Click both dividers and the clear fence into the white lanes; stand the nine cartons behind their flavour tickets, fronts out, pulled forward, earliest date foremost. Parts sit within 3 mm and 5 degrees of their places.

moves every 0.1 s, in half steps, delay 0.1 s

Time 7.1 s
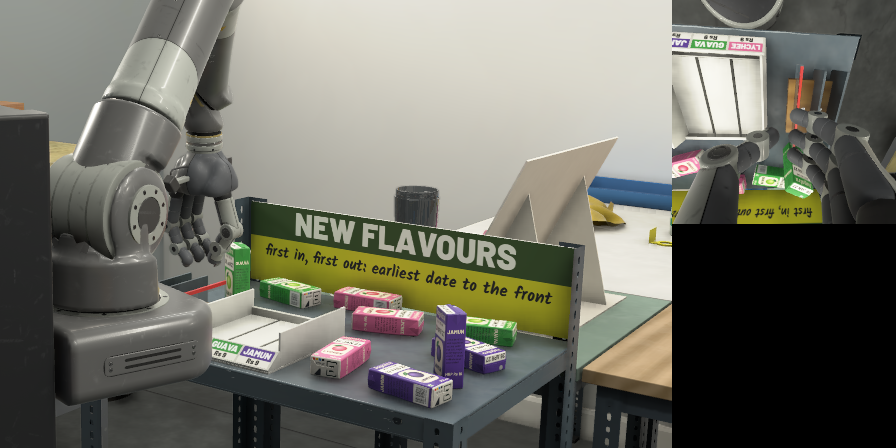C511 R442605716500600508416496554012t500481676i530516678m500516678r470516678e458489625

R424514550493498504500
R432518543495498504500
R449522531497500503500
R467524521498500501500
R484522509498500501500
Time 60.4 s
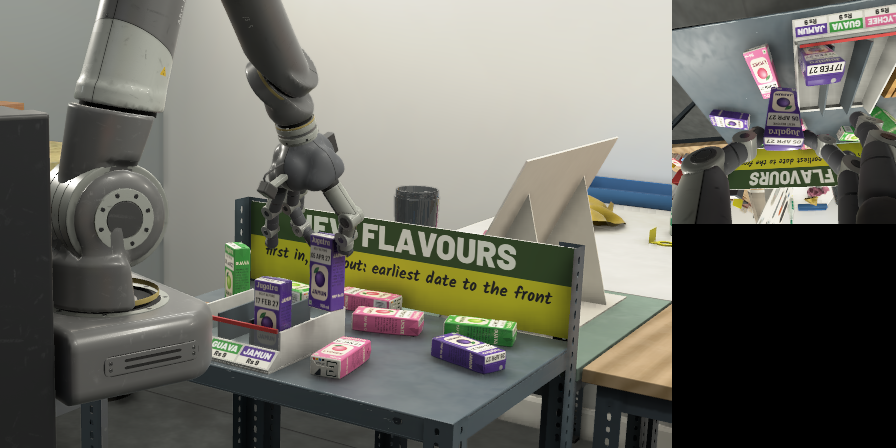C511 R494588676523592532422498562045t500464676i530594677m500532678r470595677e452465579

R454498526502484499500
R473512515503490501500
R489518506503494501500
R496516501
R499512498
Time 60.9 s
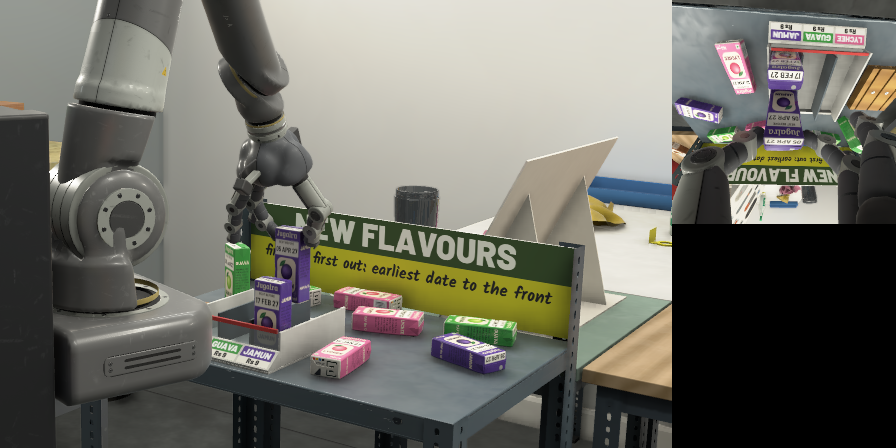C511 R485590681520591536415498552045t500464676i530594677m500532678r470595677e453465581

R501506497
R502502499
hold
hold
hold
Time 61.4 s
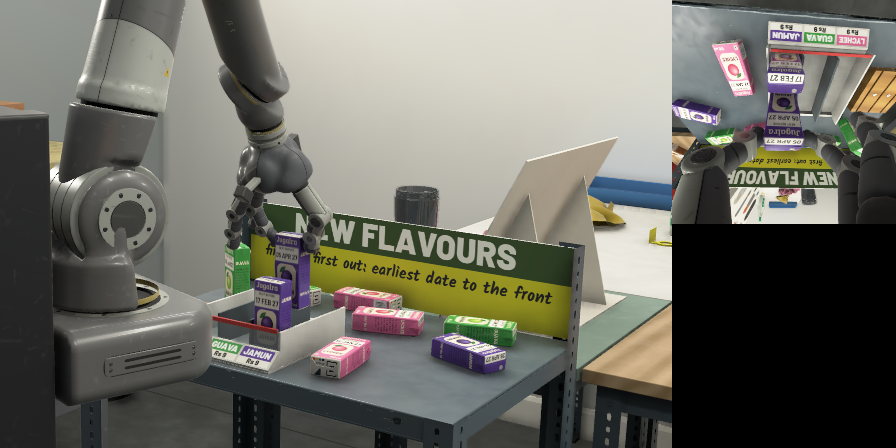C511 R485591681520591536415498552045t500464676i530594677m500532678r470595677e453466582

R499506496t500512497m500482495
R497516492t500513497m500481495
R495530491503498501500t500514497m500480495
R496540493
R497544492
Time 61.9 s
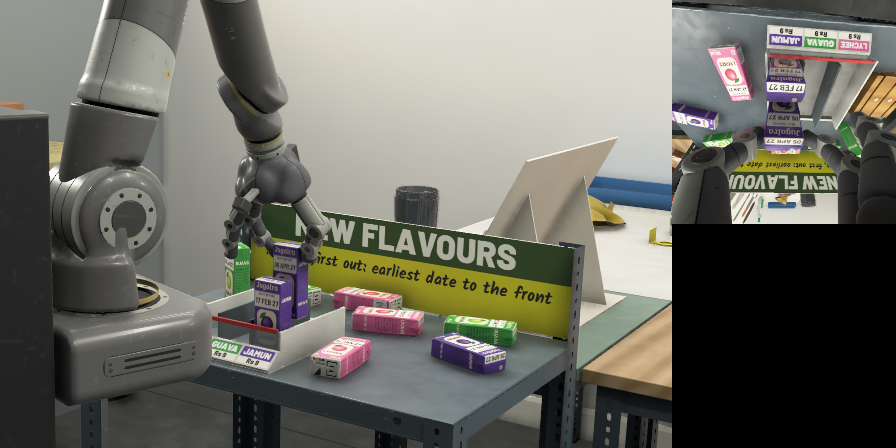C511 R484599679519591537414497552045t500465676i530594677m500532678r470595677e455467584

R496542495
R496534493
R495524491
R496514493
R499510496
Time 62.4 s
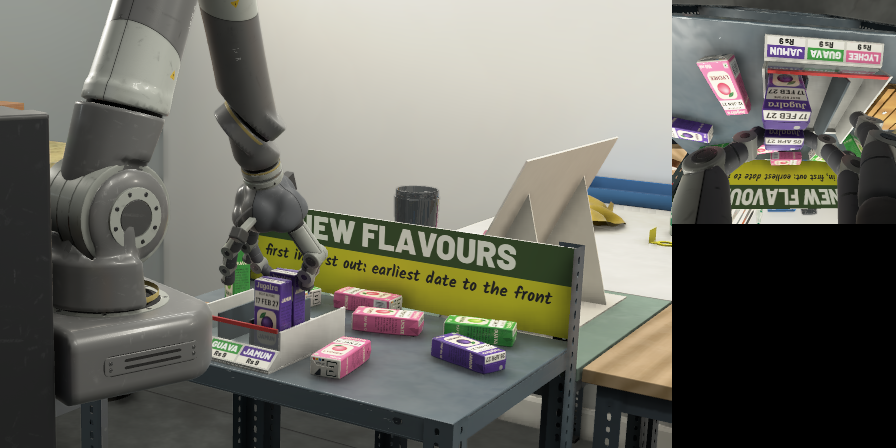C511 R483607678519591537414497552044t500465676i530594677m500532678r470595677e456468589

R499506498
hold
R499500498
hold
hold
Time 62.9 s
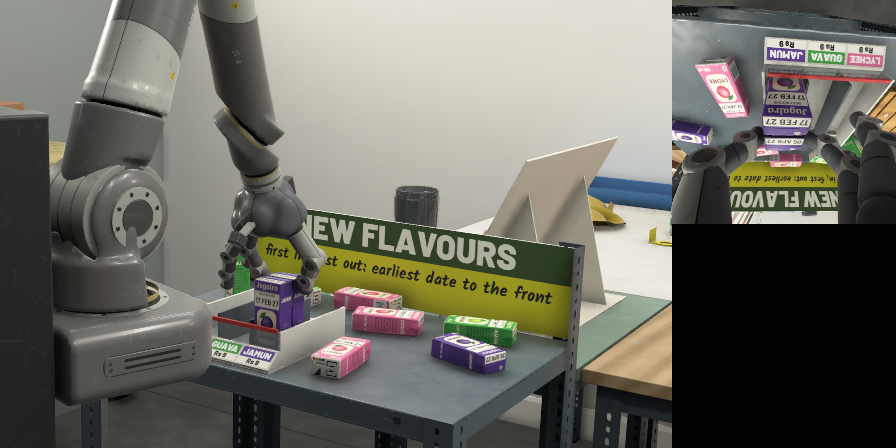C511 R483607678519591537414497552044t500465676i530594677m500532678r470595677e456468590

R500502500t500507499m500489498
R500504500t500501500m500499500
Rt500498500m500501500
Rt500497500m500503500
Rt500496500m500503500
R500498500t500492500i500509496m500508500r500509496
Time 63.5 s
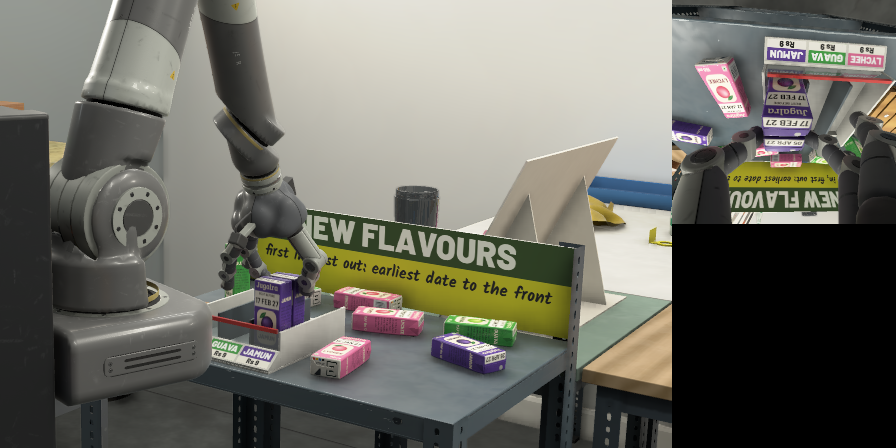C511 R483608678519591537414497552051t500462676i530594677m500536678r470595677e456469591

R500492500t500484500i500517491m500516500r500517491
R500486500t500485500i500523486m500515500r500518489
R502472499t500489500i500520486r500515490
R510462499499506504500r500512491
R542468493501526515500i500508493r500512491
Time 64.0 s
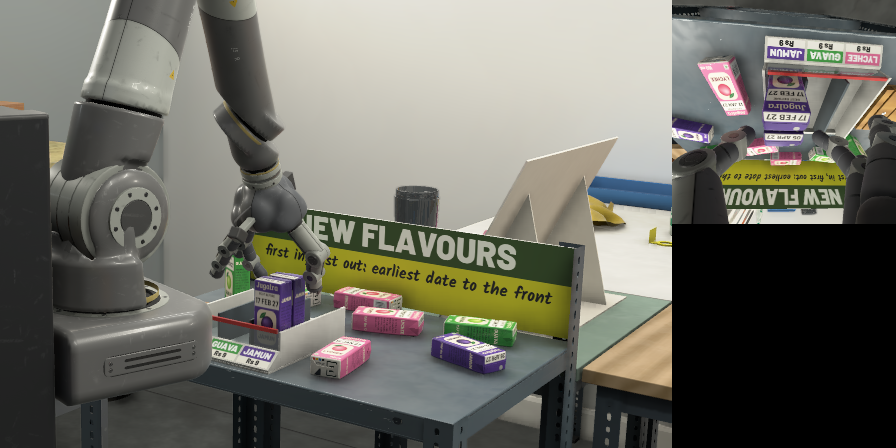C511 R483603678519591537415496552081t500447676i530618663m500551678r470614666e456467586

R575484490502546527500i500505496
R596508490502558533500
R603526487502562533500r500502498
R603532485501564534500
R601532486500564532500
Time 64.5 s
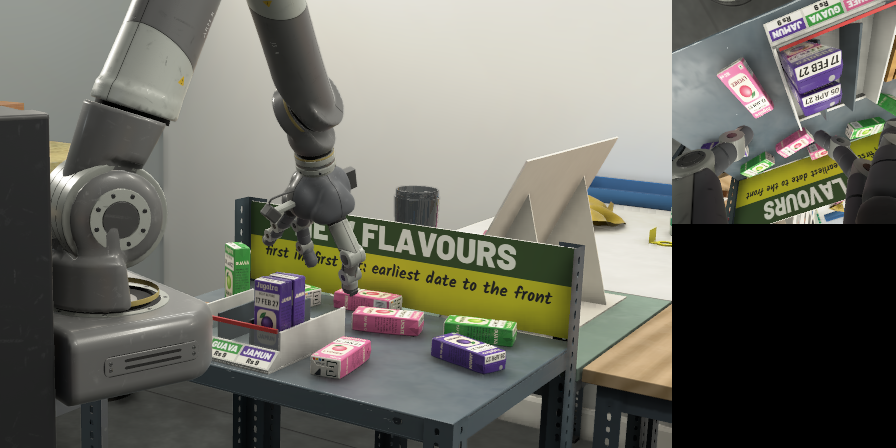C511 R505604674511594531453477585083t500446676i530625657m500552678r470624658e473472586

R603532485497564530500
R603532485497566530500
R601534486495566529500
R601534486492564528500e566552520
R601532488492566526500
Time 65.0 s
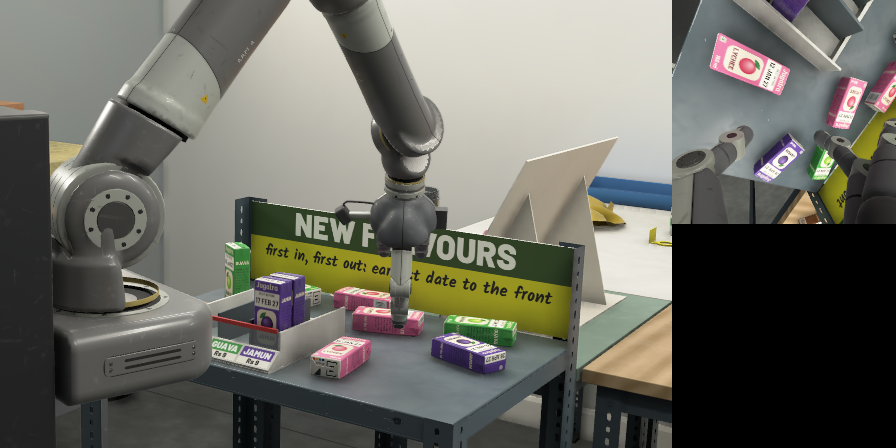C511 R536614670498597524527478594083t500446676i530624657m500552678r470624657e492485591

R601532486491566524500
R590528487490558520500
R578524489491550518500
R556518492494538513500
R536512494496524508500
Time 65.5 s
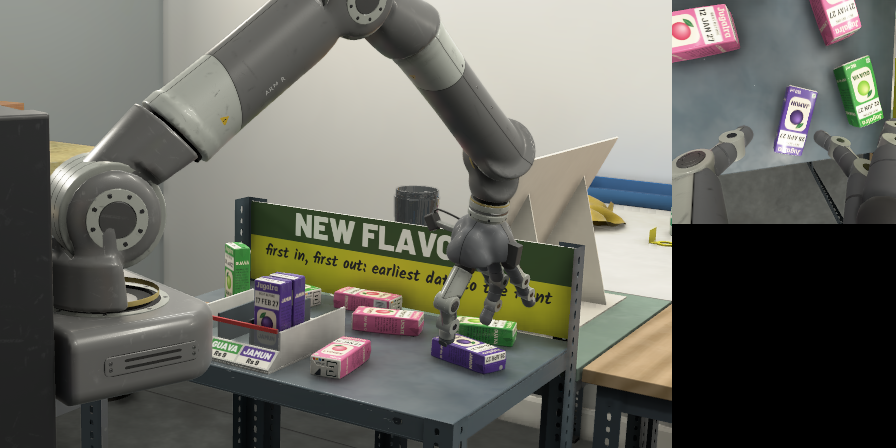C511 R558621666490598519571494570083t500446676i530624657m500552678r470624657e504500598

R520506498497514503500
R510504499498508501500
R506502500
hold
hold
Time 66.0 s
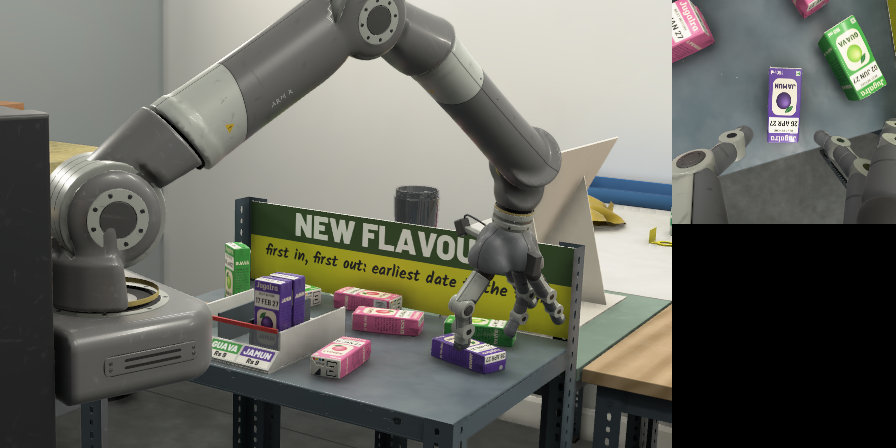C511 R562622666489598518578498562083t500446676i530624657m500552678r470624657e506503599

hold
R500508500500498500500t500504500m500496500
R500520500500496500500t500512500m500488500
R501532502500496500500
R501536502500496500500t500512500m500488500
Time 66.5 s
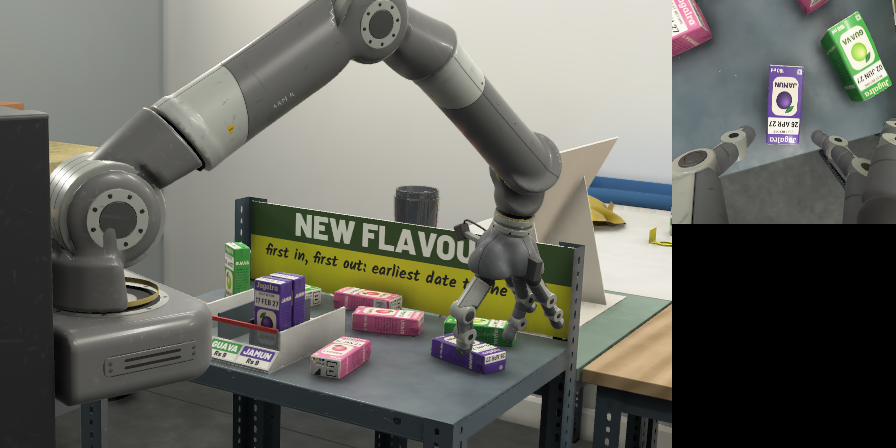C511 R562626666488598517577498564067t500453676i530624657m500543678r470624657e507505600

R500532500t500512500m500488500
R500522500t500512500m500487500
R500514500t500502499m500497499
R500508500t500504499i500498501m500494498r500497502
Rt500506498i500494505m500490497r500493506
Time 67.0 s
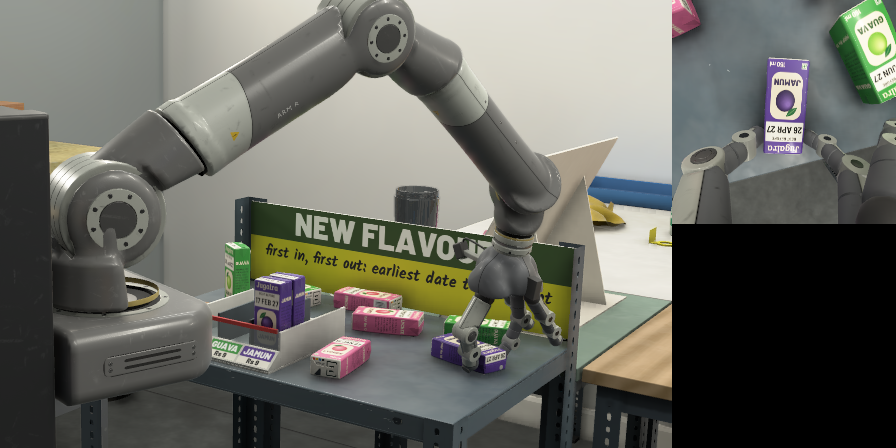C511 R562632666488598517576498565049t500462676i530624658m500534678r470624658e509508601

Ri500492507r500493506
Rt500507499i500492506r500492506
Ri500492506r500492506
Ri500492506m500491498r500492506
Ri500492505r500492505
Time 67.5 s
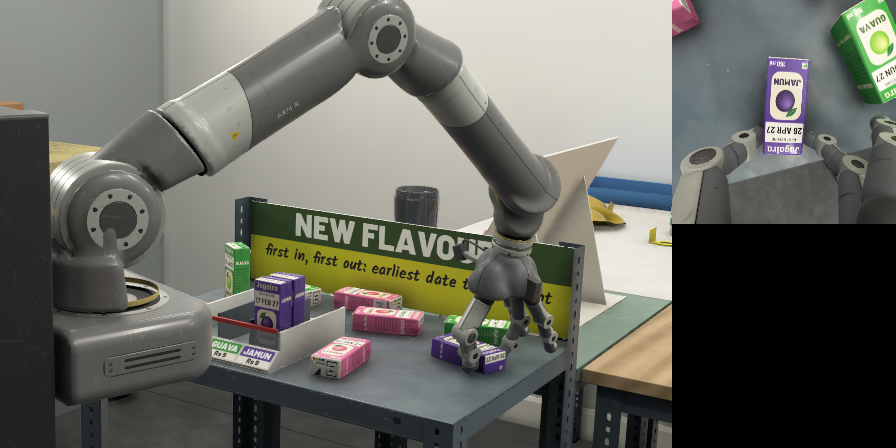C511 R562632666488598517576498565046t500463676i530613667m500533678r470613666e509508601

Ri500492505r500492505
Ri500493504r500492505
Ri500493504r500492505
Ri500493504r500492504
hold
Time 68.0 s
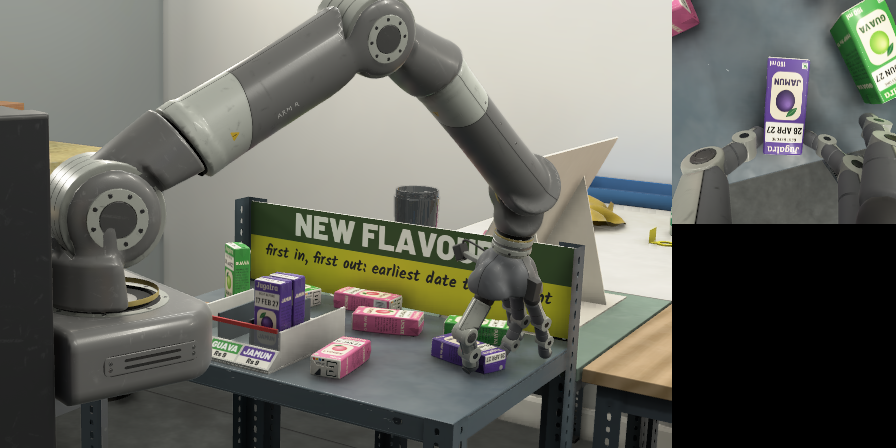C511 R562632666488598517576498565046t500463676i530602673m500533678r470601674e509508601

hold
R500496500i500498501r500496501
R499488503
R497474505
R494460508
R487446513
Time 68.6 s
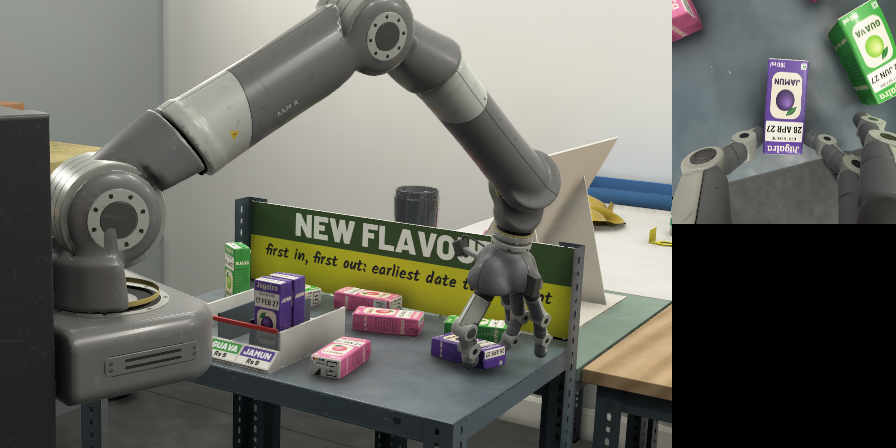C511 R562628667488598517576498565046t500463676i530598675m500533678r470594676e507506600

R482440516
R480442523
R478450524
R482464521
R488476515
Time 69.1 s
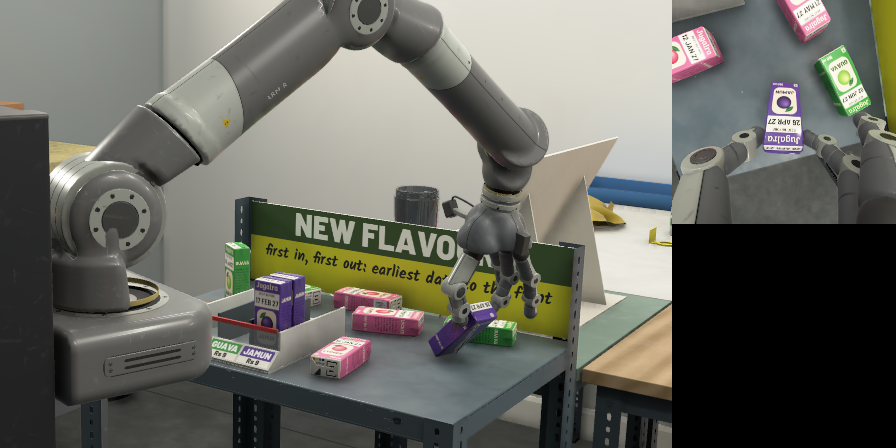C511 R556613673489598517576497565046t500463676i530598675m500533678r470594676e501499601

R494490506
hold
hold
R500492500t500508498i500499500m500488497r500502500
R498486501t500512497m500482495
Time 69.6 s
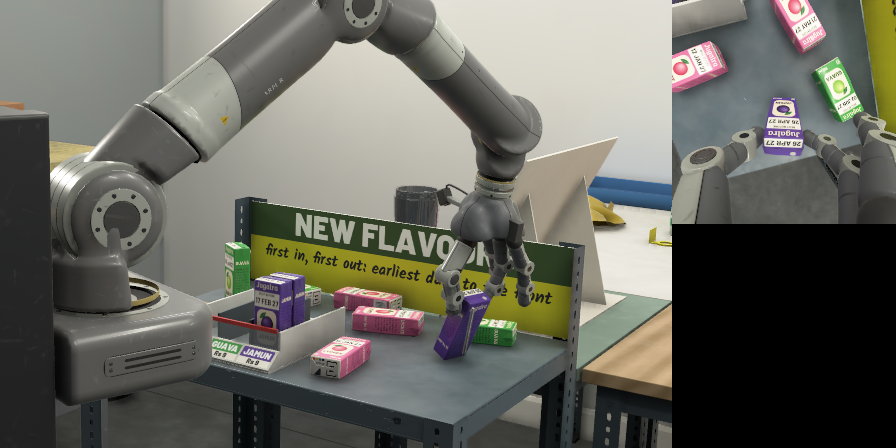C511 R556612674488598517576498565046t500463676i530598675m500533678r470594676e500498601

R492474501501494497500t500513497i500499500m500481495
R478464505504484494500t500514497i500498501m500480495r500499500
R453456509506464487500
R429456515508446480500
R415460517511436475500
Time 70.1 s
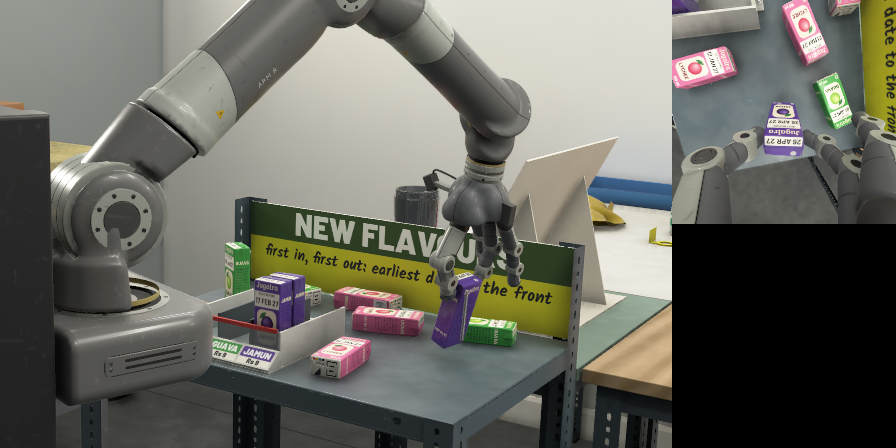C511 R548603675492598519561490579045t500465676i530596676m500532678r470595676e493489597

R411464517509432476500
R411464517506432475500
R411466519506432473500
R411466519506432473500
R411466519503432472500
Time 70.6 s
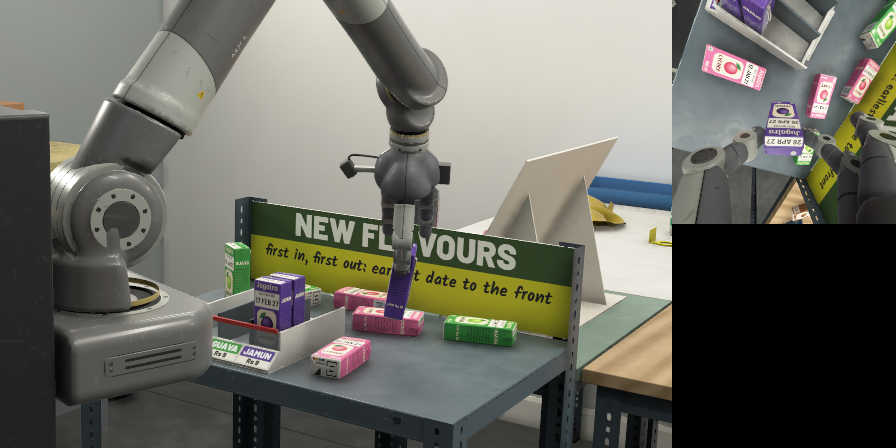C511 R521593682504597526489475596045t500465676i530595676m500532678r470595676e477476590

R413466518501434470500
R411466519501434470500
R410466519499434471500
R413470518496436470500
R427492514498446473500
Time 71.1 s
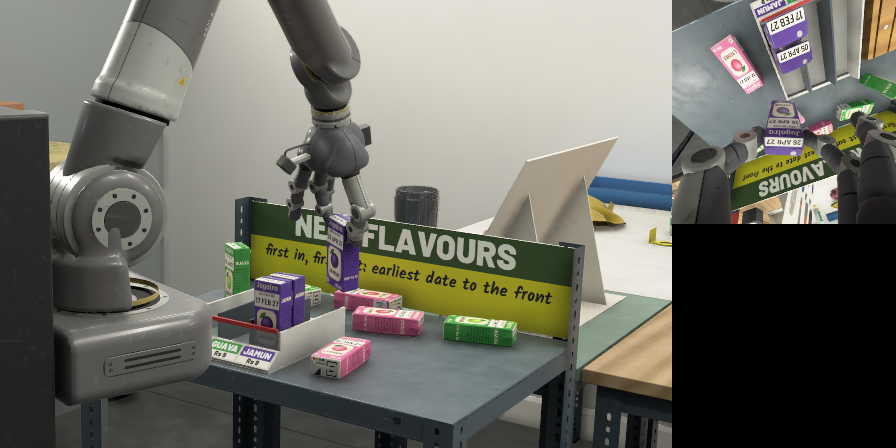C511 R500584686513594530433486573045t500465676i530595676m500532678r470595676e461468585

R441516511498458480500
R469530508498478488500
R492534503501494496500
R502528499
R499518498
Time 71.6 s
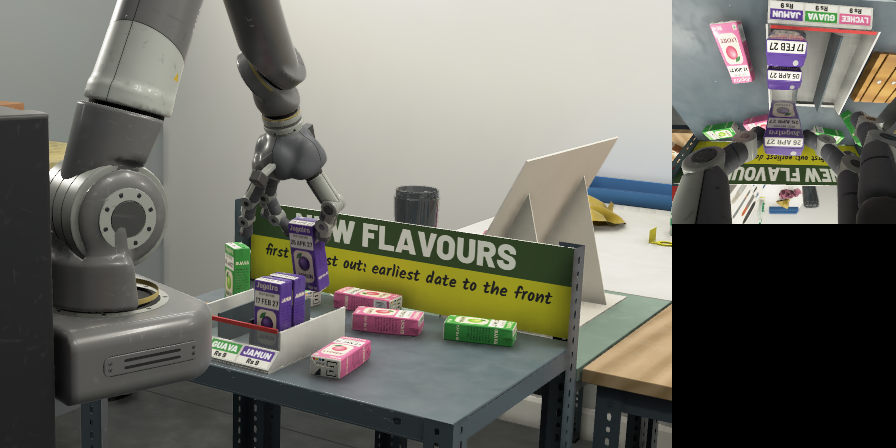C511 R489590689518593533415498553045t500465676i530595676m500532678r470595676e460469588

R499510498
hold
R502500499
R500500500
hold
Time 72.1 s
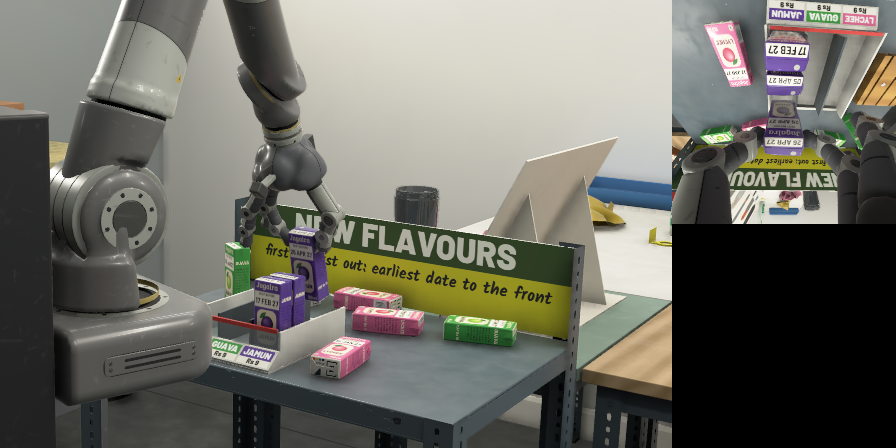C511 R490592689518593533415497553044t500465676i530595676m500532678r470595676e461469588

hold
R501500497494500502500
R501504496489500506500
R499506496485500511500
R499510496480500515500
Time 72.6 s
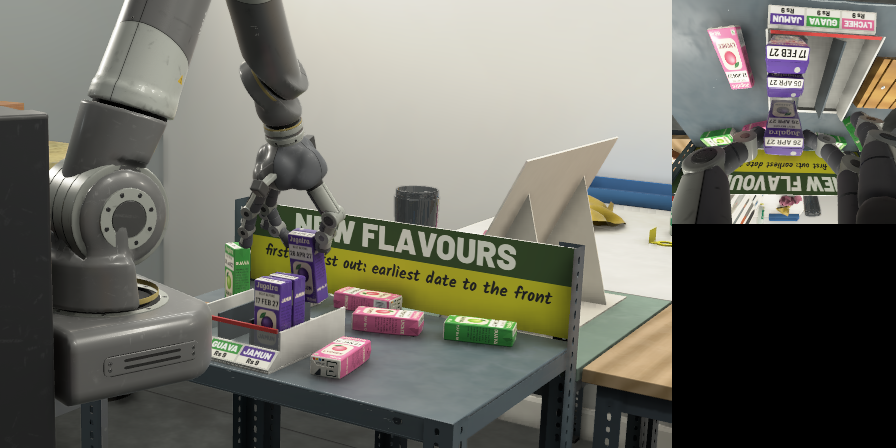C511 R489594688514596526415498553045t500465676i530595676m500532678r470595676e464471590

R498524494481500513500
R498538494484500509500
R496542495491500505500
R496540495
R495532491
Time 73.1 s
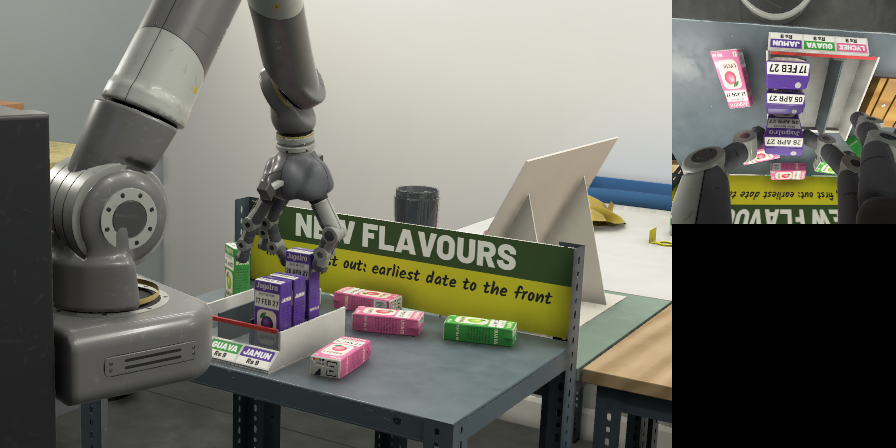C511 R488603686506599515415497553045t500465676i530595676m500532678r470595676e471476598

R495522491
R496514495
R499510498
R499506498
hold
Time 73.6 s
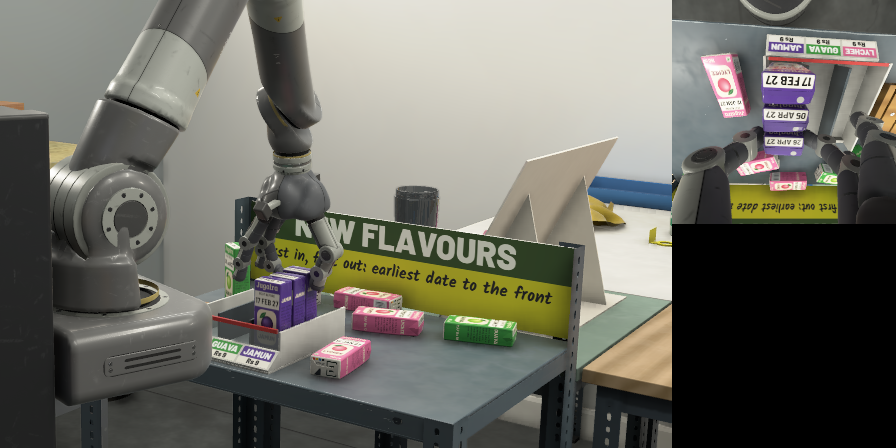C511 R488608685506599515415497553045t500465676i530595676m500532678r470595676e472477599

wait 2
R500502500t500506499m500489498
Rt500499500m500499500
Rt500498500m500502500
Rt500498500m500503500
Rt500497500m500504500
Rt500493500i500508496m500508500r500508496
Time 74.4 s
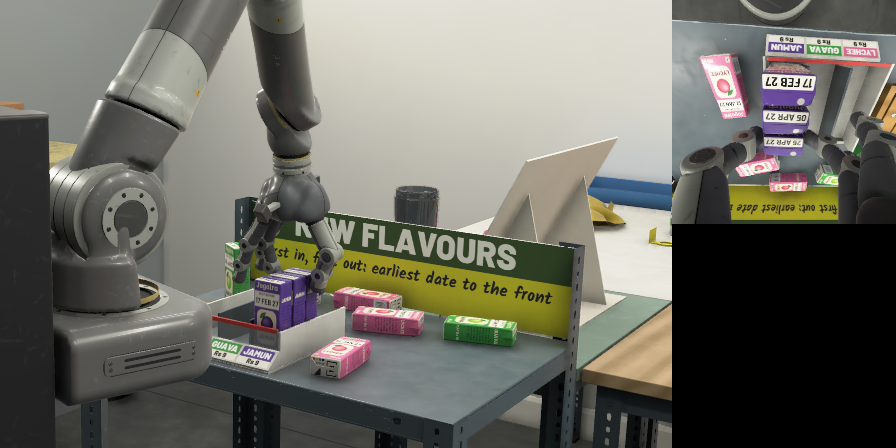C511 R488608685506599515415497553050t500462676i530595676m500535678r470595676e472477599

R500494500t500483500i500517491m500515500r500516491
R500486500t500477500i500517490m500522500r500522487
R501472497501502502500t500473500i500516490m500526500r500519488
R504462494499510504500t500475500i500511492m500525500r500515490
R516462484499532509500t500484499i500512491m500517499r500509493
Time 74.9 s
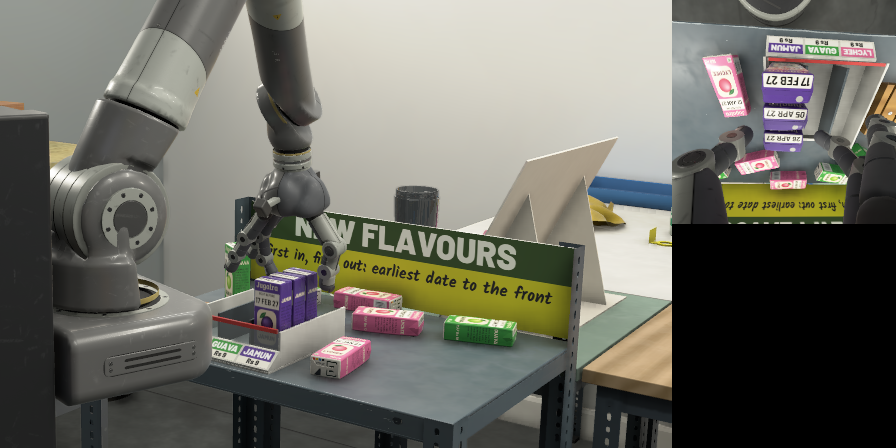C511 R488604685506599515416496555099t500438676i530614666m500560679r470617663e471475596

R529470472499554515500t500490499i500508493
R532486464498566520500
R534500463499570521500i500504496r500501499
R534510463496572520500i500504496r500501499
R534512463494572519500e518506492
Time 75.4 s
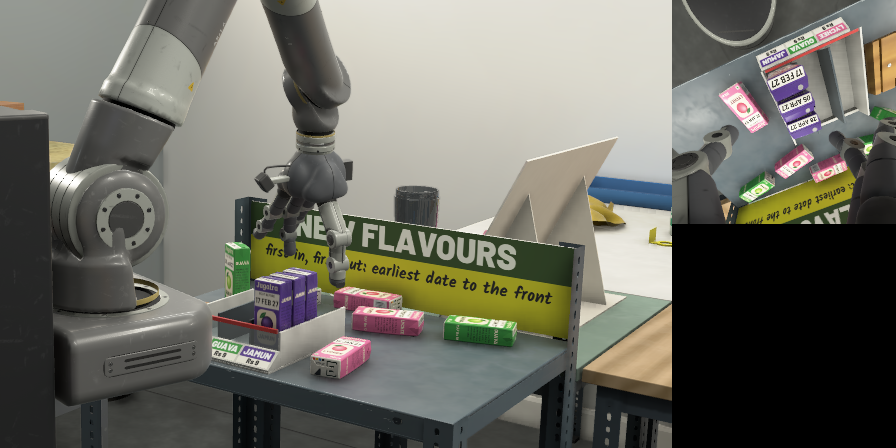C511 R495599676497599513460487591124t500426676i530621660m500573678r470624657e471473591

R534514463492570520500i500505496e522506495
R534518463492570520500
R533536466489568518500i500503497
R529554467489562516500
R520566479493540511500
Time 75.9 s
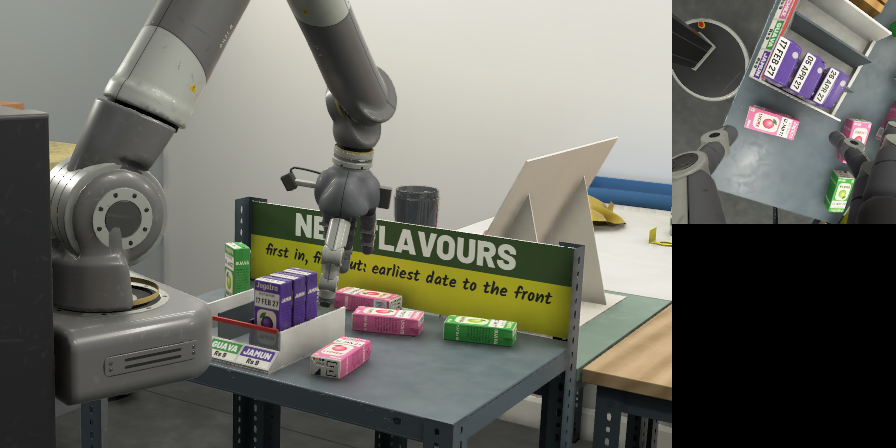C511 R505608666486599509534496594125t500425676i530625657m500573678r470625657e478477592

R510570491497518503500
R501556497
R500536500
R499520498
R499512498
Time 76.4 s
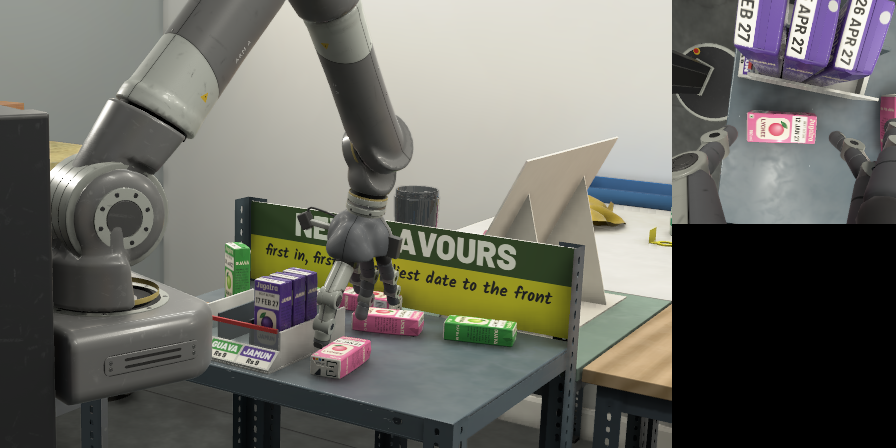C511 R506621664485598509541498591125t500425676i530625657m500573678r470625657e484482597

hold
hold
hold
R500510500
R498522501
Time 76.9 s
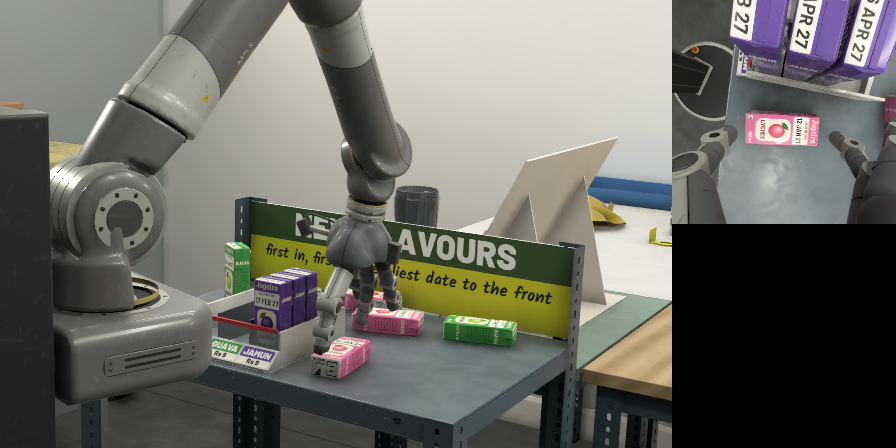C511 R506623664485598509541498591125t500425676i530625657m500573678r470625657e485483598

R498532501
R500536500
R500530500
R500522500
R500514500
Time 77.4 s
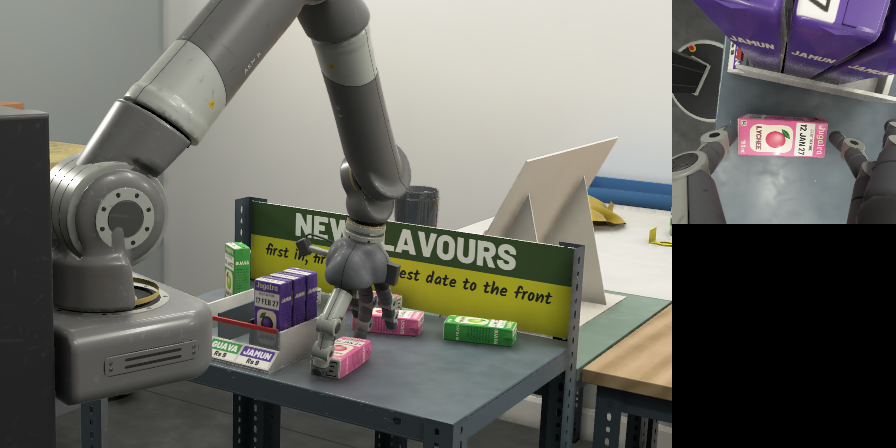C511 R506631665485598509541498591125t500425676i530625657m500573678r470625657e488487601

R499508498
hold
hold
hold
Rt500509500m500491500
Rt500502501m500497501
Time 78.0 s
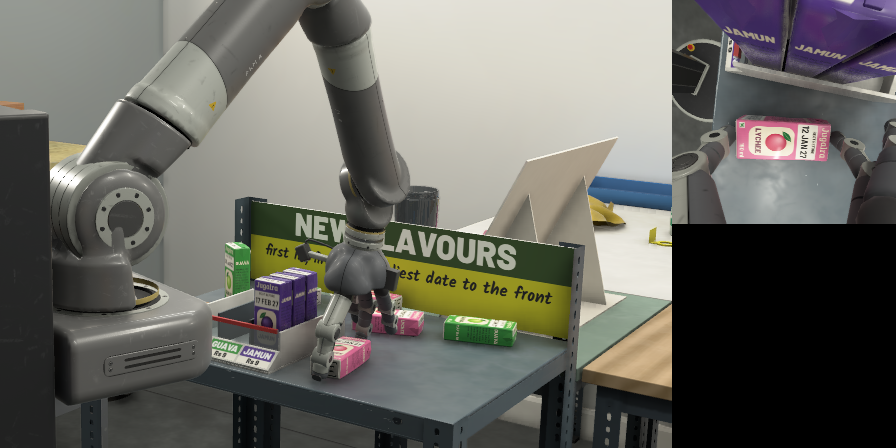C511 R506632664485598509541498591119t500428676i530625657m500569678r470625657e488487601

Rt500506501i500497503m500491501r500497503
Rt500497500i500500501m500495500r500501500
Rm500496500
Rt500501500r500500499
R500500500t500509501i500497503m500492501r500496503
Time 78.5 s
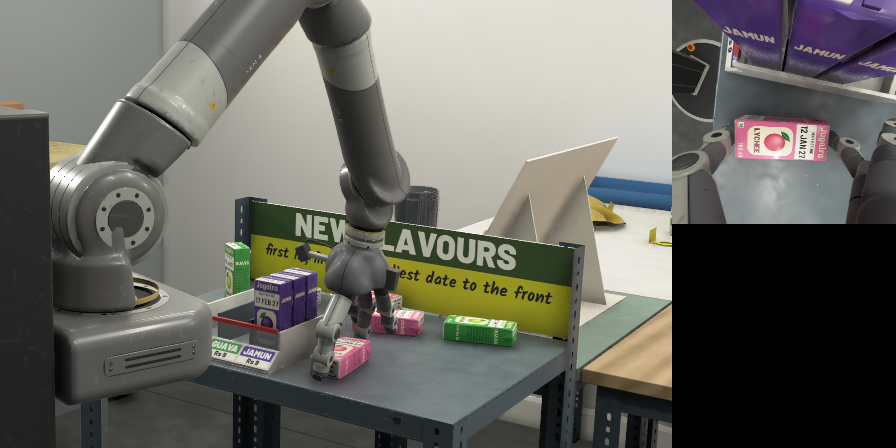C511 R506632664485598509541498591116t500426676i530624658m500566678r470624658e488487601

Rt500513502i500493506m500484501r500493506
Ri500490508m500484501r500492506
Rt500513501i500491507m500481500r500494505
R500498500i500492506m500481500r500495504
R500494500t500513500i500492505r500498501
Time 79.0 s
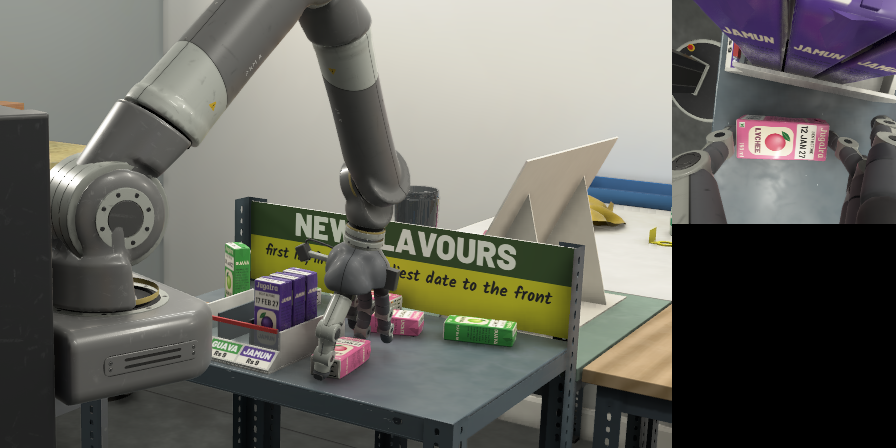C511 R506632664485598509541498591110t500430677i530612667m500563679r470610669e488487601

R504486499500504500500i500492505r500498501
R511476496500508500500
R528474491500524500500i500493504m500481500r500502499
R554482484500544500500
R565492481500554500500i500494503
